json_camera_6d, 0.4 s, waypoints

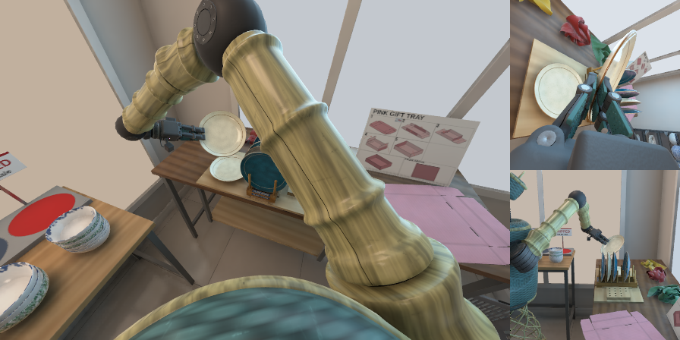R -229 -148 708, 80 -3 61, 60 -14 -79, 6. Base. Head -11 43. Camera 610, 0 -73 -68
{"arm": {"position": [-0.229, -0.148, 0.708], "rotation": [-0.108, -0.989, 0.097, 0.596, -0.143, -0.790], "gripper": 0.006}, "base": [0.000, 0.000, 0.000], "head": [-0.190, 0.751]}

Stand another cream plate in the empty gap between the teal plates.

{"arm": {"position": [-0.178, -0.219, 0.676], "rotation": [0.201, -0.933, -0.299, 0.459, 0.360, -0.813], "gripper": 0.000}, "base": [0.000, 0.000, 0.000], "head": [-0.190, 0.751]}
